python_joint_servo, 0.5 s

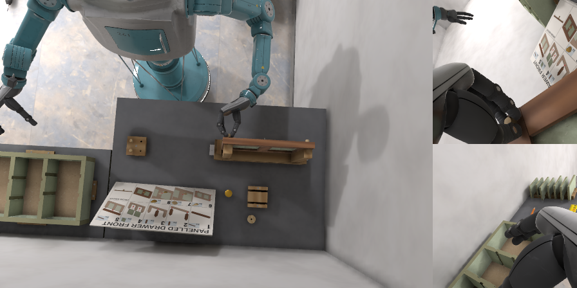R joints 38 39 -3 141 16 -115 113, 485 -339 1166, 78 29 -55, 26 -96 -13, 96, tips 15 -12 123, 21 106 124, 4 106 125. L joints -20 38 19 116 -40 35 2, 453 339 1032, 100 0 7, 1 98 -18, 4, tips 15 -36 124, 24 -54 125, 6 -58 125. Torso joints 331. Base. Camera 637 298 2244, -12 0 -99, -5 100 0
right.servo_j([0.657, 0.685, -0.053, 2.459, 0.279, -2.002, 1.977])
right.gripper.move(0.096)
right.move_thumb(0.015, -0.012, 0.123)
right.move_index(0.021, 0.106, 0.124)
right.move_middle(0.004, 0.106, 0.125)
left.servo_j([-0.351, 0.657, 0.338, 2.020, -0.692, 0.610, 0.037])
left.gripper.move(0.004)
left.move_thumb(0.015, -0.036, 0.124)
left.move_index(0.024, -0.054, 0.125)
left.move_middle(0.006, -0.058, 0.125)
torso.move(0.331)
base.move(0.000, 0.000, 0.000)

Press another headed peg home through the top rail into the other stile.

left.servo_j([-0.358, 0.655, 0.342, 2.026, -0.692, 0.607, 0.036])
left.gripper.move(0.009)
left.move_thumb(0.015, -0.033, 0.124)
left.move_index(0.025, -0.056, 0.126)
left.move_middle(0.006, -0.060, 0.125)
